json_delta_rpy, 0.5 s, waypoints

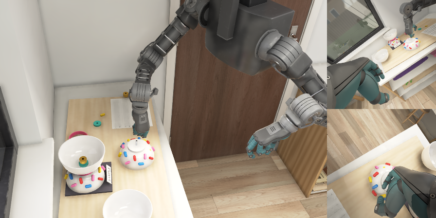R 483 -84 134, -1 -61 -79, 12 78 -61, 11, tips 17 28 107, 18 66 108, 6 43 74, -10 40 66. L 310 424 313, 0 -1 -100, -91 42 0, 40, tips 15 -19 125, 23 -74 125, 6 -74 125, -10 -40 66. Base. Camera 1119 884 1183, -49 -60 -63, -80 60 4

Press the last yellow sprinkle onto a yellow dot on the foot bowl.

{"right": {"position": {"x": 28.1, "y": -201.2, "z": -25.8}, "rotation": {"roll": 24.2, "pitch": 8.1, "yaw": 5.7}, "thumb": {"thumb_x": 0.1, "thumb_y": -0.8, "thumb_z": 0.1}, "index": {"index_x": 0.0, "index_y": 0.0, "index_z": -0.1}, "middle": {"middle_x": 0.0, "middle_y": 0.0, "middle_z": 0.1}, "ring": {"ring_x": 0.0, "ring_y": 0.0, "ring_z": 0.1}}, "left": {"position": {"x": -0.8, "y": 0.4, "z": -0.6}, "rotation": {"roll": 0.1, "pitch": 0.1, "yaw": 0.0}, "grip": 0.41, "thumb": {"thumb_x": 0.0, "thumb_y": -0.3, "thumb_z": -0.7}, "index": {"index_x": 0.0, "index_y": -0.2, "index_z": 0.0}, "middle": {"middle_x": 0.0, "middle_y": -0.2, "middle_z": 0.1}, "ring": {"ring_x": -0.1, "ring_y": 0.0, "ring_z": -0.5}}, "base": {"forward": 0.1, "left": -0.1, "turn_left": 0.0}}
